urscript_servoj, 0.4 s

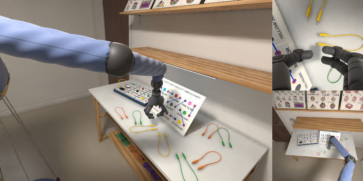R joints 76 33 -97 62 -71 -5 -38, 929 -340 81, 3 -1 -100, -92 40 -3, 21, tips 0 -23 158, 15 21 160, -15 21 160. Torso joints 892. Base. Camera 319 -964 691, 52 74 -42, 82 -57 1
servoj([1.3332, 0.5758, -1.6856, 1.0748, -1.2358, -0.0855, -0.6649])
rq_move(220)
set_thumb([0.000, -0.023, 0.158])
set_index([0.015, 0.021, 0.160])
set_middle([-0.015, 0.021, 0.160])
set_torso([0.892])
set_base([0.000, 0.000, 0.0000])

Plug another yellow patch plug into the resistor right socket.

servoj([1.3012, 0.5891, -1.6567, 0.8943, -1.2371, -0.0324, -0.6148])
set_thumb([0.000, -0.023, 0.159])
set_index([0.015, 0.020, 0.159])
set_middle([-0.015, 0.020, 0.159])
set_base([0.000, 0.000, 0.0005])
